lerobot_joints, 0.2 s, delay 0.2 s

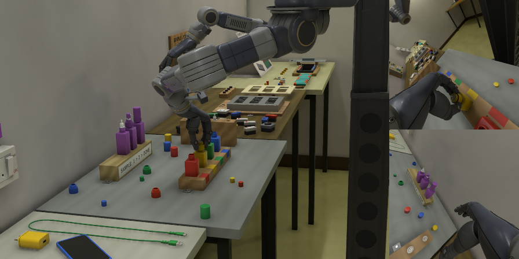R joints 58 77 -75 96 74 -68 6, 541 -219 245, 0 0 -100, 88 48 0, 96, tips 15 -12 123, 21 106 124, 4 106 125, -13 107 122, -28 104 102. L joints 52 78 -108 98 113 -60 -77, 368 121 100, 0 0 -100, 36 93 0, 19, tips 15 -30 124, 23 -64 125, 6 -64 125, -10 -43 56, -22 -42 51. Torso joints 600. Base. Camera -116 1641 576, 30 -92 -26, -95 -30 -4
{"right_j1.pos": 57.7, "right_j2.pos": 77.0, "right_j3.pos": -75.3, "right_j4.pos": 95.6, "right_j5.pos": 74.0, "right_j6.pos": -68.4, "right_j7.pos": 6.2, "right_grip.pos": 100, "right_thumb_x.pos": 15.0, "right_thumb_y.pos": -12.0, "right_thumb_z.pos": 123.1, "right_index_x.pos": 21.1, "right_index_y.pos": 105.6, "right_index_z.pos": 124.2, "right_middle_x.pos": 4.0, "right_middle_y.pos": 106.3, "right_middle_z.pos": 125.3, "right_ring_x.pos": -12.5, "right_ring_y.pos": 106.7, "right_ring_z.pos": 121.6, "right_little_x.pos": -28.1, "right_little_y.pos": 104.4, "right_little_z.pos": 102.2, "left_j1.pos": 52.0, "left_j2.pos": 78.3, "left_j3.pos": -108.1, "left_j4.pos": 97.6, "left_j5.pos": 112.7, "left_j6.pos": -60.3, "left_j7.pos": -76.7, "left_grip.pos": 19, "left_thumb_x.pos": 15.3, "left_thumb_y.pos": -30.2, "left_thumb_z.pos": 123.7, "left_index_x.pos": 23.4, "left_index_y.pos": -63.8, "left_index_z.pos": 125.2, "left_middle_x.pos": 6.3, "left_middle_y.pos": -63.8, "left_middle_z.pos": 124.5, "left_ring_x.pos": -10.1, "left_ring_y.pos": -43.3, "left_ring_z.pos": 55.6, "left_little_x.pos": -21.9, "left_little_y.pos": -41.8, "left_little_z.pos": 50.8, "t1.pos": 599.9, "forward.pos": 0.0, "left.pos": 0.0, "turn_left.pos": 0.0}

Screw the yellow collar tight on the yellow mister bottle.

{"right_j1.pos": 57.8, "right_j2.pos": 76.9, "right_j3.pos": -75.3, "right_j4.pos": 95.7, "right_j5.pos": 73.9, "right_j6.pos": -68.4, "right_j7.pos": 6.2, "right_grip.pos": 100, "right_thumb_x.pos": 14.9, "right_thumb_y.pos": -12.0, "right_thumb_z.pos": 123.1, "right_index_x.pos": 21.1, "right_index_y.pos": 105.6, "right_index_z.pos": 124.3, "right_middle_x.pos": 3.9, "right_middle_y.pos": 106.3, "right_middle_z.pos": 125.3, "right_ring_x.pos": -12.6, "right_ring_y.pos": 106.7, "right_ring_z.pos": 121.6, "right_little_x.pos": -28.2, "right_little_y.pos": 104.3, "right_little_z.pos": 102.2, "left_j1.pos": 33.5, "left_j2.pos": 79.2, "left_j3.pos": -105.5, "left_j4.pos": 83.4, "left_j5.pos": 115.8, "left_j6.pos": -86.0, "left_j7.pos": -112.3, "left_grip.pos": 4, "left_thumb_x.pos": 16.3, "left_thumb_y.pos": -40.7, "left_thumb_z.pos": 120.4, "left_index_x.pos": 22.6, "left_index_y.pos": -58.7, "left_index_z.pos": 123.9, "left_middle_x.pos": 6.1, "left_middle_y.pos": -59.0, "left_middle_z.pos": 122.4, "left_ring_x.pos": -10.2, "left_ring_y.pos": -43.6, "left_ring_z.pos": 55.3, "left_little_x.pos": -21.2, "left_little_y.pos": -40.9, "left_little_z.pos": 51.4, "t1.pos": 600.1, "forward.pos": -0.1, "left.pos": -0.1, "turn_left.pos": 0.0}
